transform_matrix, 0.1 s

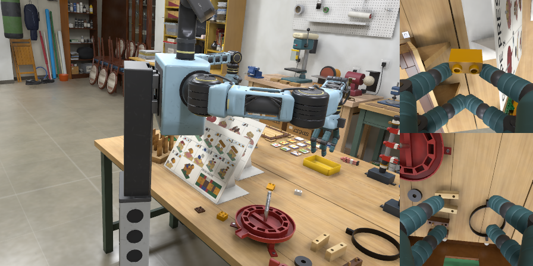R 534 -151 1101, 0 -1 -100, 84 54 0, 46, tips 19 -31 131, 19 31 132, -19 31 131, -19 -31 131. L 425 605 1099, 0 0 -100, -97 -24 0, 24, tips 18 20 130, 19 -21 131, -19 -6 125, -19 4 125. Base. Camera -149 -1106 1501, 23 92 -33, 97 -21 7
right matrix: -0.544 0.839 0.000 0.534 0.839 0.544 -0.007 -0.151 -0.006 -0.004 -1.000 1.101; gripper: 0.046; thumb: 0.019 -0.031 0.131; index: 0.019 0.031 0.132; middle: -0.019 0.031 0.131; ring: -0.019 -0.031 0.131
left matrix: 0.244 -0.970 0.001 0.425 -0.970 -0.244 -0.002 0.605 0.002 -0.001 -1.000 1.099; gripper: 0.024; thumb: 0.018 0.020 0.130; index: 0.019 -0.021 0.131; middle: -0.019 -0.006 0.125; ring: -0.019 0.004 0.125
base: 0.000 0.000 0.000

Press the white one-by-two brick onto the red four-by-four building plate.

right matrix: -0.544 0.839 0.000 0.534 0.839 0.544 -0.005 -0.152 -0.004 -0.002 -1.000 1.100; gripper: 0.045; index: 0.019 0.032 0.132; ring: -0.019 -0.030 0.131
left matrix: 0.244 -0.970 0.000 0.425 -0.970 -0.244 0.000 0.604 0.000 0.000 -1.000 1.100; gripper: 0.010; thumb: 0.019 -0.009 0.116; index: 0.019 0.022 0.104; middle: -0.019 0.018 0.109; ring: -0.019 -0.019 0.109
base: 0.000 0.005 0.028
